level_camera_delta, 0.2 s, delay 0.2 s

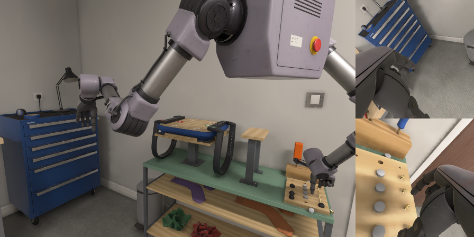R 701 492 884, 5 100 6, 88 -7 47, 45, tips 15 5 124, 24 85 126, 5 43 74, -11 40 66, -27 38 59. L -395 197 881, 0 100 0, 51 0 -86, 96, tips 15 12 123, 26 -105 124, 5 -106 125, -16 -106 122, -40 -102 103. Base. Camera 1263, 0 17 99, 100 -2 0

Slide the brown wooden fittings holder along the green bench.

R548497489496466502486t500510500i499491500m500500500r500500500l500500500 L500500500
